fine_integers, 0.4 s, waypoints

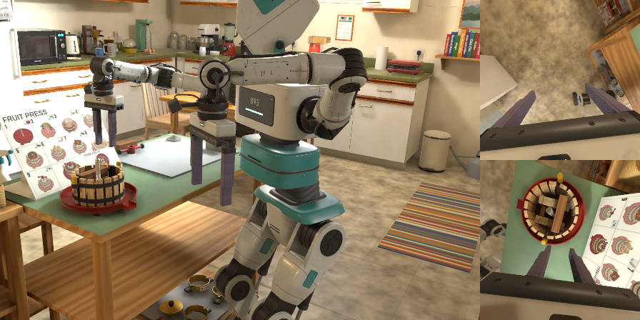R 534 -335 180, 0 0 -100, 57 -82 0, 46. L 493 356 244, 0 0 -100, 0 -100 0, 128. Base. Camera 962 1222 630, -51 -81 -30, -85 52 4
53422,-33487,17994,-29959,-9430,-38,4629,49326,35551,24398,31407,7,6,12800,0,0,0

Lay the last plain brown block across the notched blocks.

46709,-46193,16239,-30184,-8700,71,4629,49321,35547,24407,31413,7,9,12800,2,-9,-3
